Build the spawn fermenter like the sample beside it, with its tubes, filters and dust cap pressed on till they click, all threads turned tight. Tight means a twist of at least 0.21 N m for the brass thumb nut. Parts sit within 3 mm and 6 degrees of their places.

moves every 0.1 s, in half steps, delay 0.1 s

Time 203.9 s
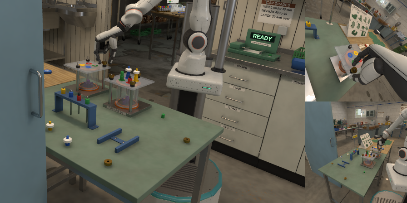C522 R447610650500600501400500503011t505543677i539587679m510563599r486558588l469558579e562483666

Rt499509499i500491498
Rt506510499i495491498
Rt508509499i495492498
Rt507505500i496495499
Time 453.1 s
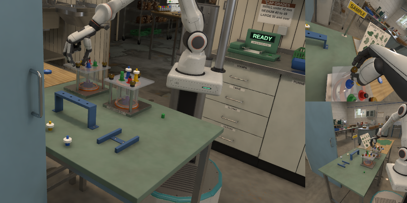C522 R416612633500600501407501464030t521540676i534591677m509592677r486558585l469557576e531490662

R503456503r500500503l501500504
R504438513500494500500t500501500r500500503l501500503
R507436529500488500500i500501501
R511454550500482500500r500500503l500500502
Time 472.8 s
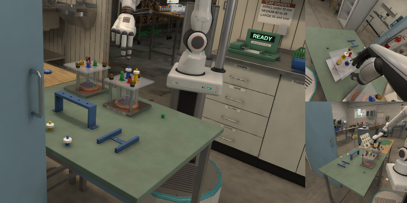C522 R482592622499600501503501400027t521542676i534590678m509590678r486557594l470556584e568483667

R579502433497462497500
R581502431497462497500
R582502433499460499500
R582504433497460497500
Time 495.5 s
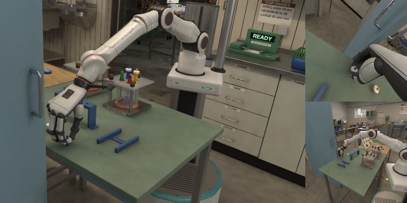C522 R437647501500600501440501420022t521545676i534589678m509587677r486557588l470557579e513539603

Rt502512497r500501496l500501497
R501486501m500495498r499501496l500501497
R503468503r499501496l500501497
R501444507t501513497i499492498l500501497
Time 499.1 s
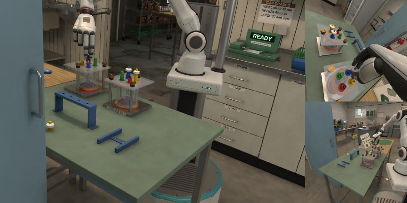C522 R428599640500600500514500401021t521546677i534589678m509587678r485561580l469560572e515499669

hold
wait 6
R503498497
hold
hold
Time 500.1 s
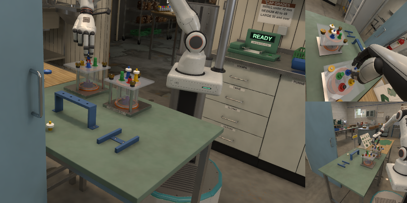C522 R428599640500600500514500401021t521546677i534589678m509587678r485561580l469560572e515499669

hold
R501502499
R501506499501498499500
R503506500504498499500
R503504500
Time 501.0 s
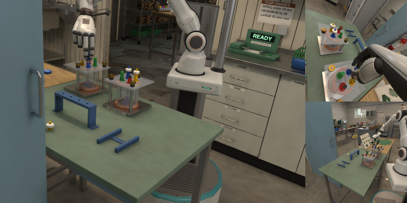C522 R428602640500600502515502401021t521546677i534589678m509587678r485561580l469560572e514500668

R503502500
R503502500
R501504499
R501506499
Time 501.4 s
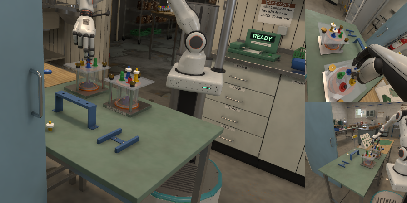C522 R428603640500600502515502401021t521546677i534588678m508587678r485561580l469560572e514500668

R503508500
R503508500
R503506500
hold
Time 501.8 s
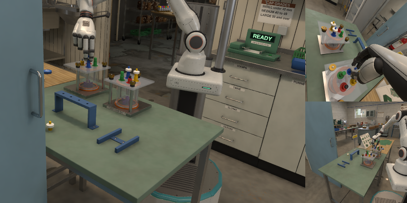C522 R428605640500600502515502401021t520546677i534588678m508587678r485561580l469560572e513500668

R503500500
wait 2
Rt501507498i499496499m500497499
R500498500t501500500i500499500m500499500
Rt500499500i500501500m500501500
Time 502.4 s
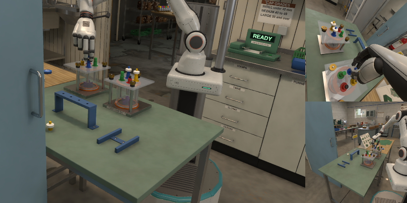C522 R428605640500600502515502401022t520545677i534588678m508587678r485561580l469560572e513500668

R503496500t500499500i500502500m500502500
Rt500499500i500502500m500503500
Rt500498500i500503500m500503500
Rt500495500i500504500m500505500r500499502l501497503
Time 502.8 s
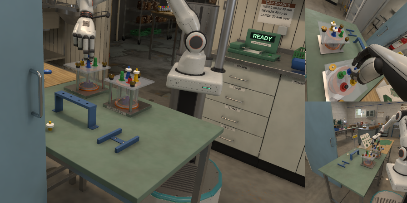C522 R428604640500600502515502401026t521543677i534591678m508590678r485561580l469560572e514500668

Ri499503500r500497509l500498504
Rr500499507l501497508
R501496499t501499500i500501500m500502500r500499504l501499505
R501476499t501497500i500503500m500503500r500500503
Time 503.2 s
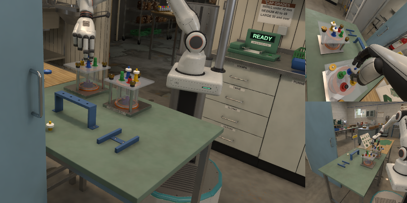C522 R428604640500600502515502401035t520539677i534594678m509594678r485559587l469556579e514500668

R502454496r500500503l501500502
R501440480500504500500r500500503l500500502
R498444459500510500500r500500503l500500502
R492474429500516500500r500500503l500500502
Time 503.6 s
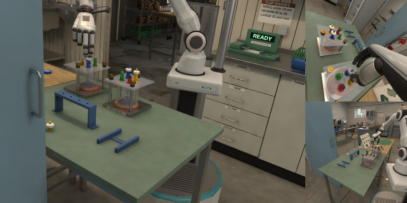C522 R427594637500600502512502401040t521536677i534597678m509597678r486558590l469556581e517498667

R490508409500520500500r500499502l501500502
R490528398500522500500r500499502
R490530398499522501500l501499501
R490530398497522503500
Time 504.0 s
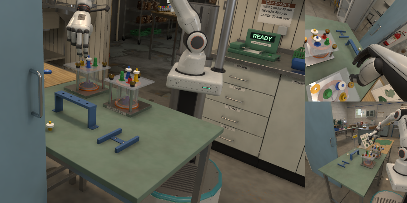C522 R425596618502600503497503400040t521536677i534597678m509597678r486557593l470556584e517498660

R490530398496522504500
R490532398498522504500l500500501
R489532399498524504500
R490530398498524504500
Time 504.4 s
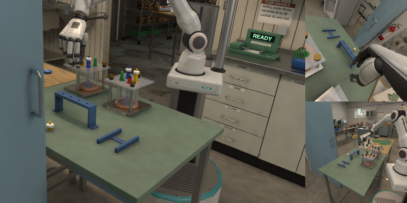C522 R422603595502600503481503402040t521536677i534597678m509597678r486557594l470555585e515501652

R490530400496522504500
R490530398496522504500
R490530400498522504500
R490530398498522504500
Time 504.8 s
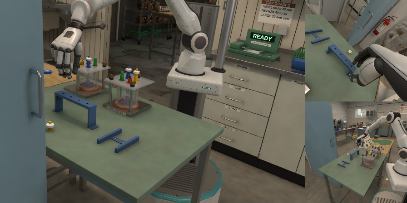C522 R419610573502600502464503407040t521536677i534597678m509597678r486557594l469555585e512505642

R490530398497524506500
R489530399497522506500
R490530398497522503500
R489530396497522503500
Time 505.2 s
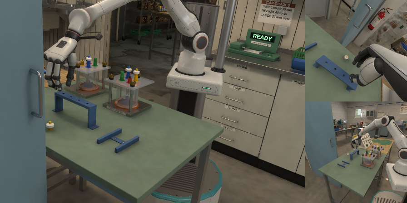C522 R417617551501600502449502414040t521536677i534597678m509597678r486557594l469555585e509514631

R489534399498522504500
R491546410498520504500
R493560428497518506500
R495568456
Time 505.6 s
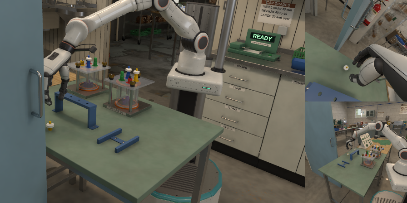C522 R414626531501600502436502423040t521536677i534597678m509597678r486557594l469555585e506527618

R498564480498504504500
R500542497
hold
hold
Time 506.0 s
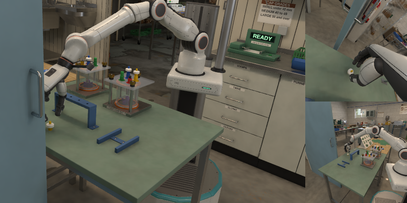C522 R414637526500600501434501425040t521536677i534597678m509597678r486557594l469555585e505532616

hold
hold
hold
hold
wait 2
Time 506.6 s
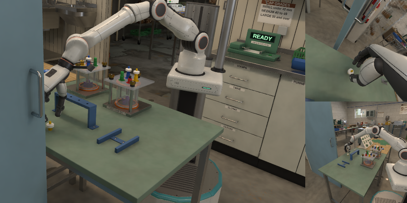C522 R414637526500600501434500425040t521536677i534597678m509597678r486557594l469555585e505532616

hold
R503496503
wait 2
R501498501
R501500501
R501502501
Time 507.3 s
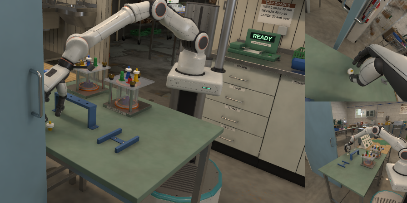C522 R414637526500600501434500425040t521536677i534597678m509597678r486557594l469555585e505532616

R501506501
R500508503
R500508503
R500506503
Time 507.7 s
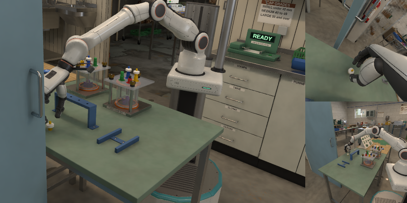C522 R413639527500600501434501425040t521536677i534597678m509597678r486557594l469555585e505533616

R501506501
R501508501499502499500
R503510500
R501510501500500500500
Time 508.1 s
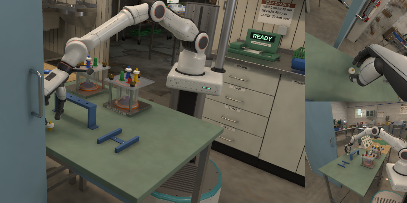C522 R413642527500600501433501426040t521536677i534597678m509597678r486557594l469555585e504534615

R501508501
R501506501
R501506501
R503508500
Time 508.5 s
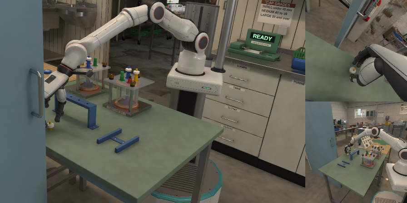C522 R413644527500600501433501426040t521536677i534597678m509597678r486557594l469555585e503536615

R504508502
R503508503
R501508501
hold
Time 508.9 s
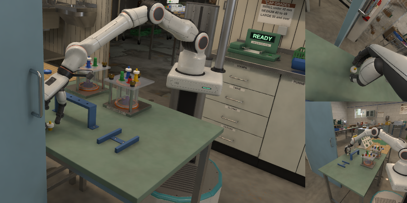C522 R413646527500600501433501426040t521536677i534597678m509597678r486557594l469555585e503537615

hold
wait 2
Rt500503500i500496500m500498500
Rt500506500i500494500m500495500
Ri500494500
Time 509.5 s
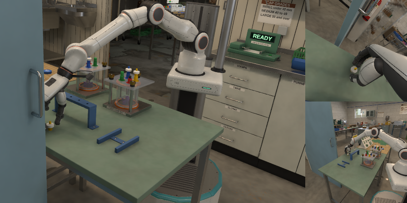C522 R413647527500600501433501426037t521537677i534595678m509596678r486557594l469555585e503537615

Rt500505500i500494500m500495500
Rt500504500i500494500m500495500
Rt500504500i500494500m500495500
Rt500500499i500499500m500495500
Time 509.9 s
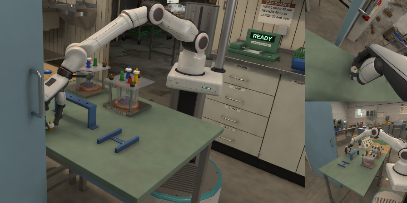C522 R413647527500600501433501426025t521543677i534588679m508589678r486557594l469555585e503537615

Rm500495500
Rt500503499i500496499m501500500
Rt501510499i499494499m500499499r500500498l501500498
Rt501514497i499492498m500497498r500500496l501501496
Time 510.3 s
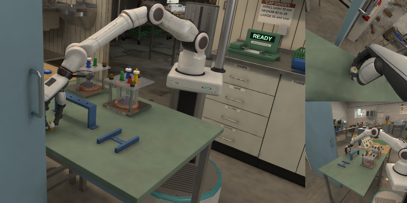C522 R413647527500600501433501426023t521542676i534587679m509587678r486557594l469555585e503537615

Rt501513497r500500496
Rm500495498r500500496l501501496
Rr500500496l501501496
Rr500501496
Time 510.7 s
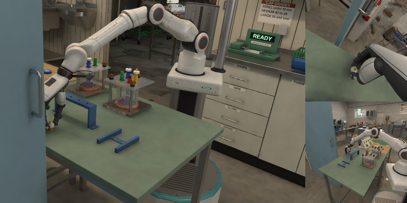C522 R413647527500600501433501426021t521544677i534586679m509587678r486557589l470557580e503537615

Rr500501496l500501497
Rr500501496l500501497
R503496503
R503480503t502512497i498492498r500501496l500501497
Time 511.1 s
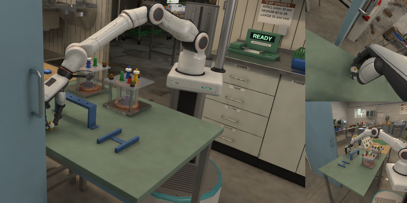C522 R413647527500600501433501426021t521544677i534586679m509587678r486558584l470558575e503537615

R501458501l500501497
R501434504t502513497m500494498r500501497
R502420511i498491497r499502498
R503414530t502514497
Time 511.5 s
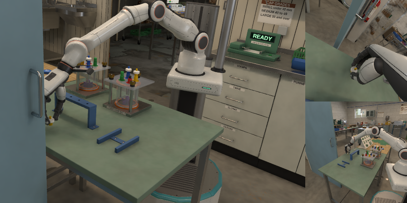C522 R413637527500600500433500426021t521544677i534586679m509586678r486559580l469559572e505530617

R505414550t502515496i499490497m499494497r499502499
R505428574t502517495
R506446589
R506462601
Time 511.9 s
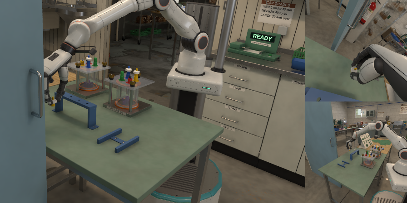C522 R414621539499600500433500426020t521544677i535586679m508586677r485561579l469559572e510516627

R505470604i497490497
R508474607
R508474607
R507474605
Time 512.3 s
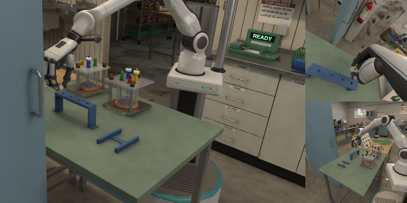C522 R415614561499600500433499426020t521545677i534586679m508586677r485561579l469559572e515505638

R505474606
R505472606
R507474605
R507474605
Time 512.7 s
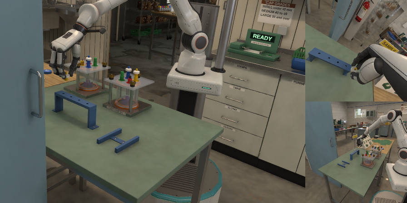C522 R415608583499600500433499426020t521545677i534586679m508586677r485561579l469559572e521497649

R507474605
R507474605
R507474605
R505474604
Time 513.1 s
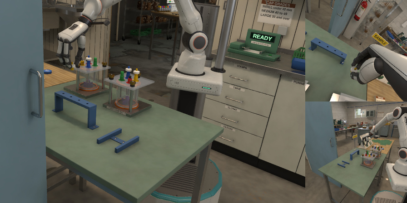C522 R416603606499600500433499426020t521545677i534586679m508586677r485561579l469559572e527493658

R505474604
R507474602
R507474605
R507476605
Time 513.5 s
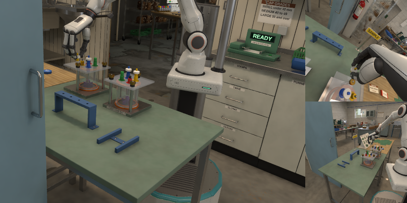C522 R418597628500600500433499426020t521545677i534586679m508586677r485561579l469559572e531490665

R506484601
R504512572
R502538541
R502534517
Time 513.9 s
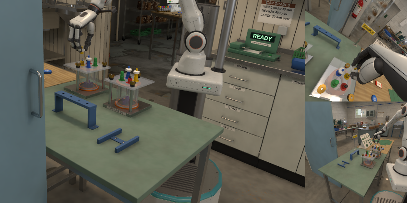C522 R418597646500600499433499426020t521545677i534586679m508586677r485561579l469559572e531490669

R501512504
hold
hold
hold
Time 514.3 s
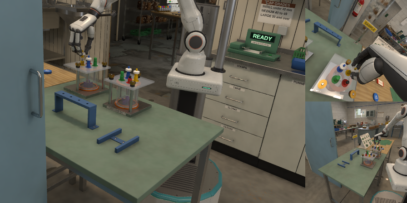C522 R418600647500600500433500426020t521545677i534586679m508586677r485561579l469559572e530491669

Rt502515496i498489496m500495498
hold
hold
hold
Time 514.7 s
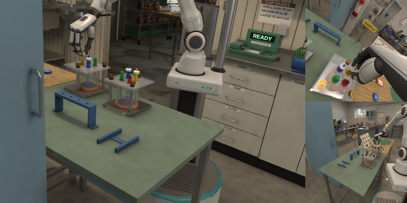C522 R418600647500600500433501426020t521544677i534586679m508586677r485561579l469559572e530491669

hold
hold
R503500497
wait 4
R501500499499500499500
